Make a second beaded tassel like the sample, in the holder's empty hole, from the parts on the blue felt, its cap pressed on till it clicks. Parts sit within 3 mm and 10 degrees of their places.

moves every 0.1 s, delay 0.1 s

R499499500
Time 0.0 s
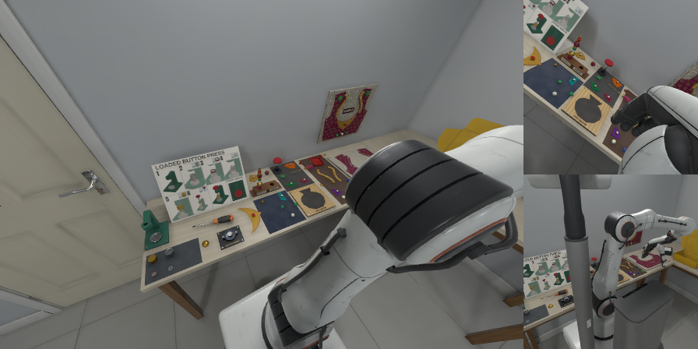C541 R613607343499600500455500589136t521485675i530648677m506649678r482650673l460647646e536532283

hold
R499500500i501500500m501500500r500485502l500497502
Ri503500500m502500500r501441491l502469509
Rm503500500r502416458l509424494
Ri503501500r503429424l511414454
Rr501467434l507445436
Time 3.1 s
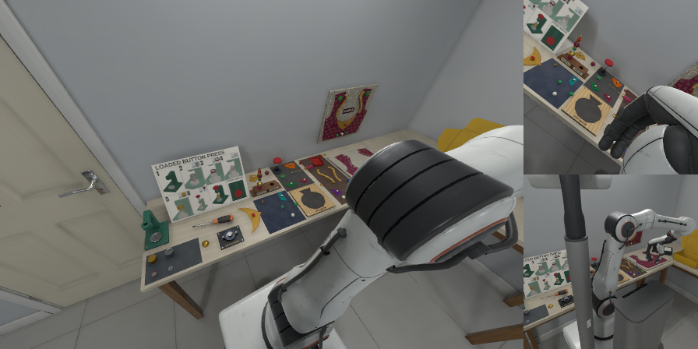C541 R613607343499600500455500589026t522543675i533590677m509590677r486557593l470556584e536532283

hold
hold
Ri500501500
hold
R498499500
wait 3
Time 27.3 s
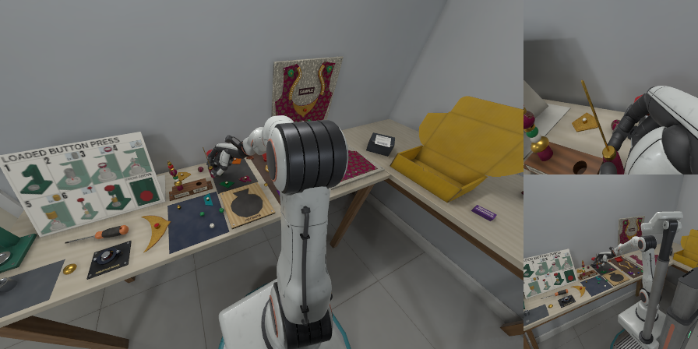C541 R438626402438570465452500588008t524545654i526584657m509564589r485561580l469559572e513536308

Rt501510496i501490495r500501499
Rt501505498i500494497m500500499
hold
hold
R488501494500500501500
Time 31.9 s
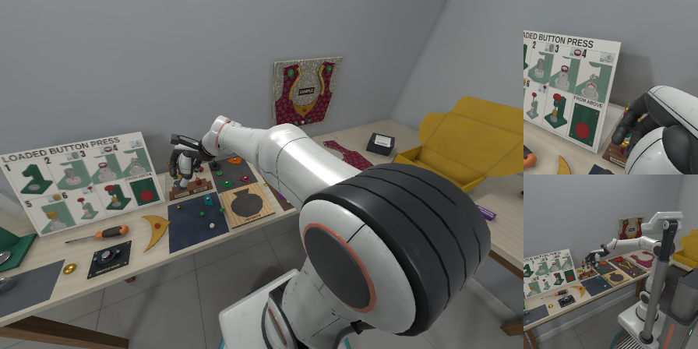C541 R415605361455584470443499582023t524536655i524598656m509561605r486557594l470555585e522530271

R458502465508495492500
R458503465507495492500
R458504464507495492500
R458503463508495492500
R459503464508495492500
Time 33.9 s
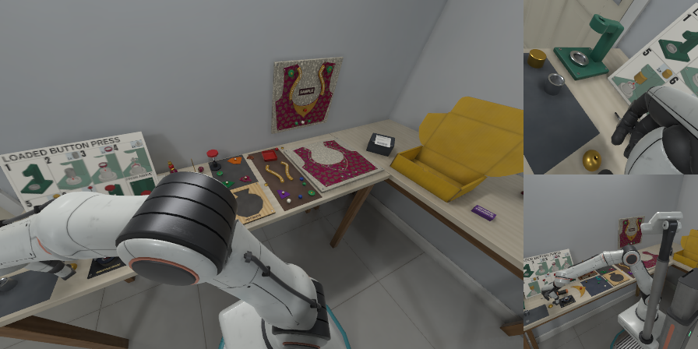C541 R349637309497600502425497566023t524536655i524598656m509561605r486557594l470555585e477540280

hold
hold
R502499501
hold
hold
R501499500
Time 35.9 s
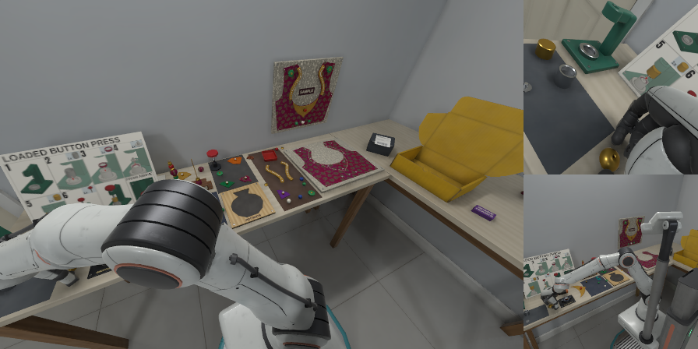C541 R346646308497600502425497566021t524537654i524596656m509561605r486557594l470555585e471543280

Ri500495500
Ri500495500
hold
Rt500502500i500495500
Rt500503500i500495500
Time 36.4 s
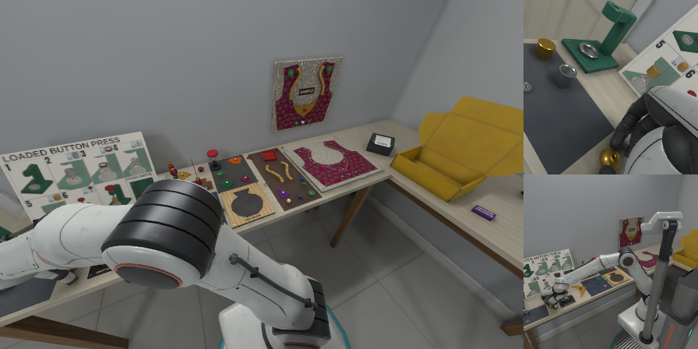C541 R346646308497600502425496566012t524541654i525589657m509561605r486557594l470555585e471543280

Rt500499500i500499500
Rt500502499i500497498m500500499r500500498l500500499
Rm500500497r500500497l500501497
R501496500t501505499i501496499m500500496r500500496
R501492500l501501498
R501485500i501496499m500500498r500501498l501500498
R501479500t501505499i501494498m500501498r500501498
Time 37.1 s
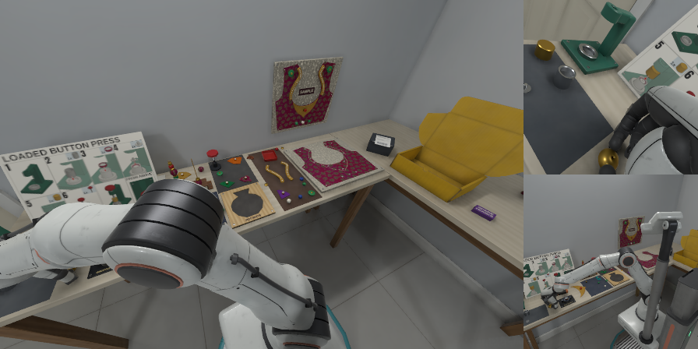C541 R346644308497600502425497566011t524542655i525588657m509561601r486557590l470556581e473543280

R501477500t501506498m500501498r500501498l500500498
R501480500
R501488500t500508497i501493497m500500498r500500498
hold
Rt500509496i501491496m500500498r500501498l501501498
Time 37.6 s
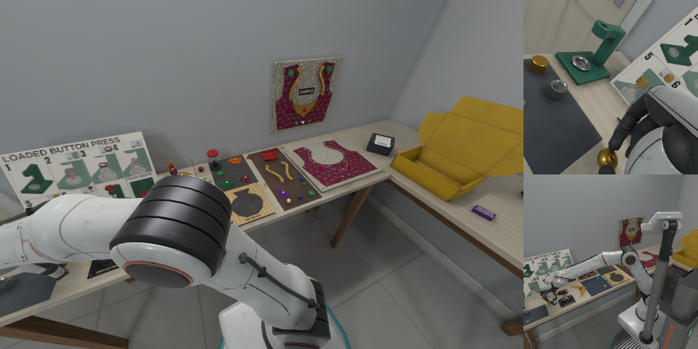C541 R346636308497600502425496566012t524542655i525588657m509562598r486558587l470556579e475541280

hold
R502498501t501510496i501490496m500500498r499501498
R509492509t502511496m500500497r499501498l500500498
R517485519t501509497i501491497m500500496r499501496l500501497
R525479527t501510497i502491496m500500496r500501496l500501497
R529477531t501510496m500501496r500501496l500501497
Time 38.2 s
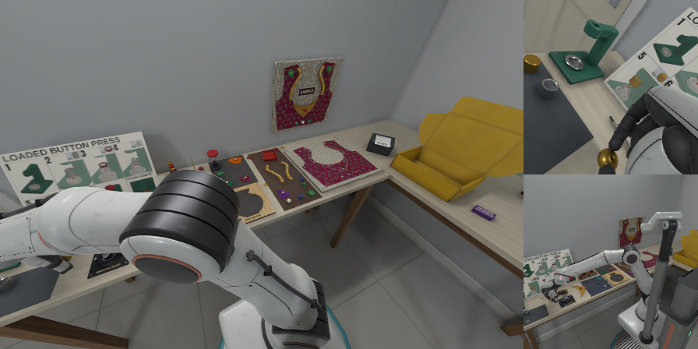C541 R351632313497600502425496566012t524542655i525587658m509562594r486559583l469558575e481538282

R532475534t501509497m500501497r500501497l500501498
R532475534t501511496i501490495m500501498r500501498
R532475534t502512495i502488494
R531475534t501514494i502487493m500501499r500501499
R531475534t502516493i503485492
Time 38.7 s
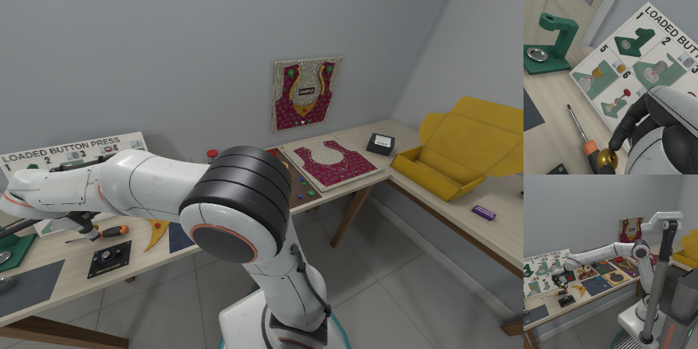C541 R367619332497600502425496566012t524542655i525587657m509564590r486560580l469559573e496533283

R531474534
R532474534t502517493i503484492
R532475534t502518492
R531475534i503483491
R532475535
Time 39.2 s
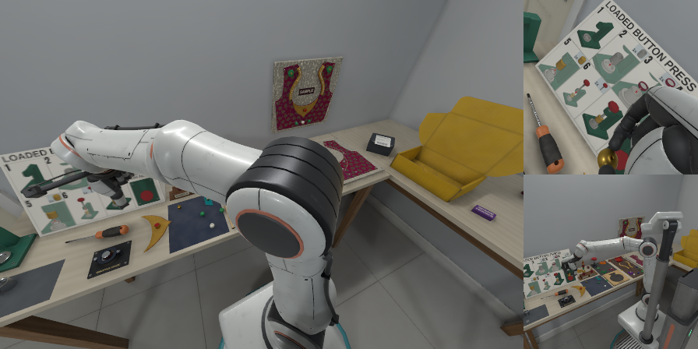C541 R384605351497600502425496566013t524542655i525587657m509564589r486561580l469559573e506531283

R532476535
R533478536
R533481536
R535486537
R535492537
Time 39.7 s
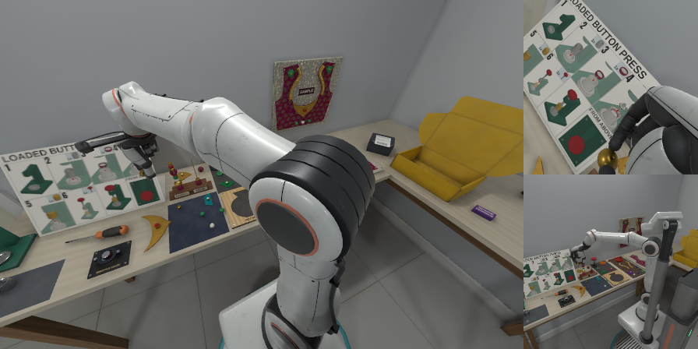C541 R401594370497600502425496566013t524542655i525587657m509564589r486561580l469559573e510530283

R535495539
R535501538
R536506538
R533510535
R530512533501501499500
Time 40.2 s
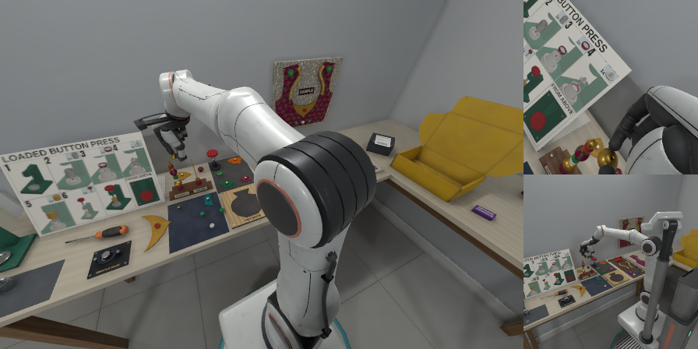C541 R420594391497600501425497566013t524542655i525587657m509564589r486561580l469559573e510531288

R524511526
R517508517
R509504508
hold
R501499499t502514494i503487493m500500499l500500499
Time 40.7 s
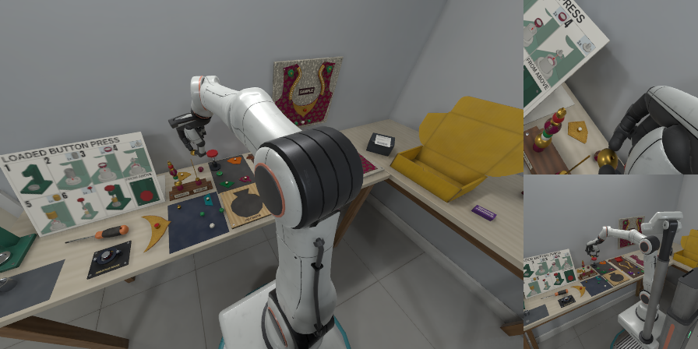C541 R429599401497600502425497566013t524542655i525587657m509564589r486561580l469559573e510531292

Rt501509496i502491496r499501499
Ri502492496
Rl501500500
R500499499
R500499498
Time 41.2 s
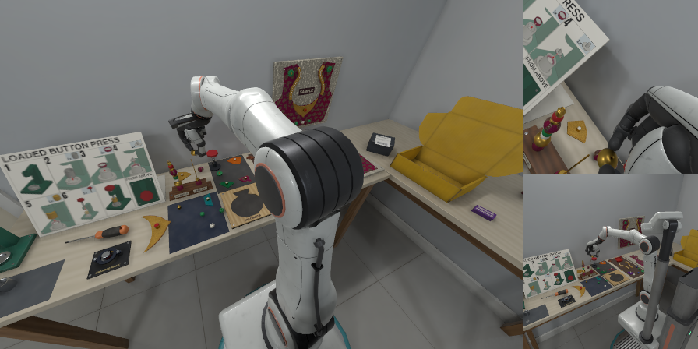C541 R429599401498600502425497566013t524542655i525587657m509564588r485562579l468559572e510531291

hold
hold
hold
R496503495
R491506490
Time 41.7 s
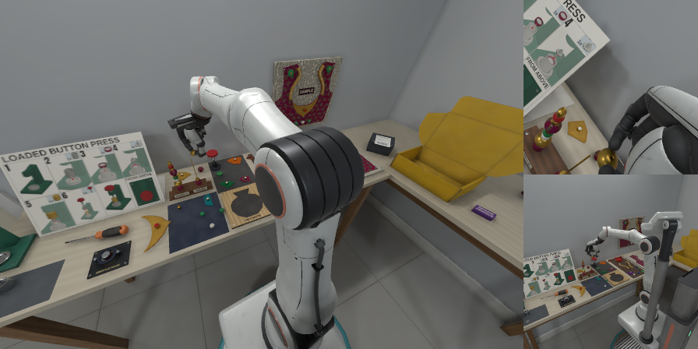C541 R428599400498600502425497566013t524542655i525587657m509564588r485562579l468559572e510531291

R491508490
R494509493
R498509497
R500507499
hold
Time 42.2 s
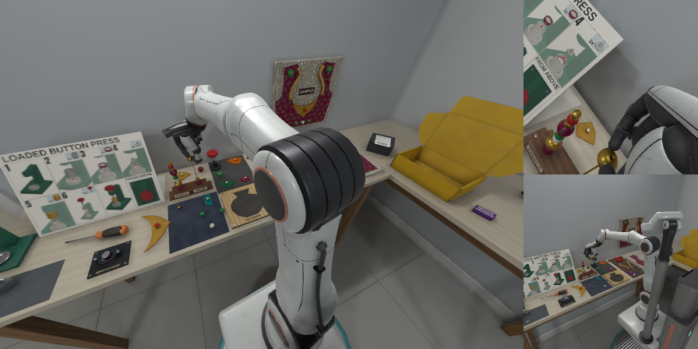C541 R425604397498600502425497566013t524542655i525587657m509564588r485562579l468559572e510531290

hold
hold
R501499499
R501501499
R501511499
R501522500
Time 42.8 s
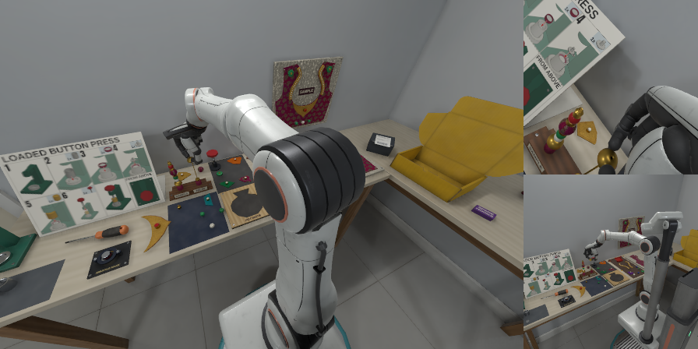C541 R425607397498600502425497566013t524542655i525587657m509564588r485562579l468559572e509531290

R501530500
R501533499
R501534499t501510496i501491495m500500501
R501533499i501490495
R501526499
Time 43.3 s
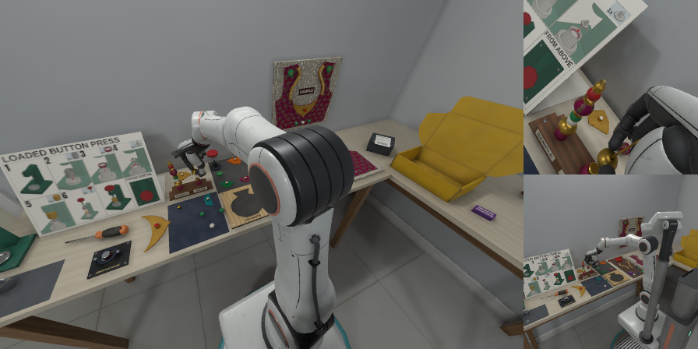C541 R425625397498600502425497566013t524542655i525587657m509564589r485562579l468559572e508532294

R501518499t501509497i501492497
R500508499t501503499i501497499
Rt500499500i500501500l500500501
R501499499t500498500i500502500l500500501
Rt500497500i500503500l501500500
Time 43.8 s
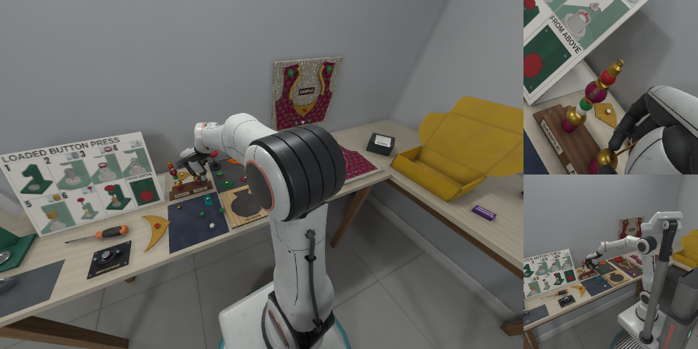C541 R425630397498600502425497566014t525541655i525588657m509564589r485562579l468559572e507532295

Rt499495500i499507500m500499504r500498503l501498503
Rt499495499i499508499m500498510r500498504l501499504
Rt499497499i499506499m500497511r501497509l501499506
Rt500499500m500499510r500499505l501499503
Rm499500506l502497505
